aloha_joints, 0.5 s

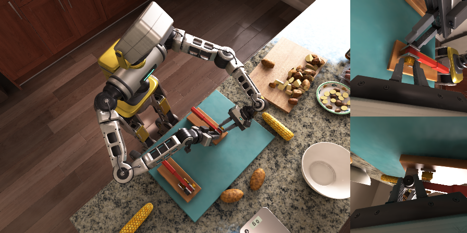R joints 63 39 -72 111 -120 49 164, 479 -2 74, 41 64 -66, -91 19 -38, 25. L joints 78 21 -84 50 -50 92 -62, 494 57 71, -46 -62 -63, -87 18 46, 23. Torso joints 445. Base. Camera 615 -450 1191, -28 34 -90, 82 57 -4
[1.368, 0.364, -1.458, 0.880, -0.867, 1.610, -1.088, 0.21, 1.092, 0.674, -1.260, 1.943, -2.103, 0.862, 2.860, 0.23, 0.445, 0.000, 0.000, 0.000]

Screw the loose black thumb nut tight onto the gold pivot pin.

[1.250, 0.776, -1.392, 1.647, -1.238, 0.852, -1.302, 0.00, 1.133, 0.512, -1.148, 1.434, -1.284, 1.195, 2.663, 0.00, 0.445, 0.000, 0.000, 0.000]
